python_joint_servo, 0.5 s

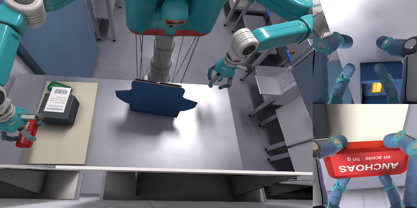R joints 79 63 -94 44 110 -72 42, 575 -550 1018, 9 -2 -100, 67 -74 8, 62, tips 0 -37 122, 38 0 123, 0 37 122, -38 0 123. L joints 79 59 -76 123 -94 79 116, 385 175 1035, 7 -7 -99, 81 58 2, 44, tips 0 28 123, 29 0 123, 0 -29 123, -28 0 123. Torso joints 533. Base. Camera 790 -158 1649, -44 10 -89, 6 99 8
right.servo_j([1.385, 1.103, -1.636, 0.762, 1.920, -1.260, 0.729])
right.gripper.move(0.062)
right.move_thumb(0.000, -0.037, 0.122)
right.move_index(0.038, 0.000, 0.123)
right.move_middle(0.000, 0.037, 0.122)
right.move_ring(-0.038, 0.000, 0.123)
left.servo_j([1.381, 1.024, -1.320, 2.143, -1.640, 1.371, 2.029])
left.gripper.move(0.044)
left.move_thumb(0.000, 0.028, 0.123)
left.move_index(0.029, 0.000, 0.123)
left.move_middle(0.000, -0.029, 0.123)
left.move_ring(-0.028, 0.000, 0.123)
torso.move(0.533)
base.move(0.000, 0.000, 0.000)

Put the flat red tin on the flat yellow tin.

right.servo_j([1.506, 1.299, -1.706, 1.306, 1.857, -1.214, 0.865])
right.gripper.move(0.047)
right.move_thumb(0.000, -0.010, 0.112)
right.move_index(0.000, 0.000, 0.105)
right.move_middle(0.000, 0.000, 0.106)
right.move_ring(0.001, 0.000, 0.105)
left.servo_j([1.384, 1.026, -1.317, 2.144, -1.635, 1.373, 2.028])
left.move_index(0.030, 0.000, 0.124)
left.move_ring(-0.029, 0.000, 0.123)
torso.move(0.531)
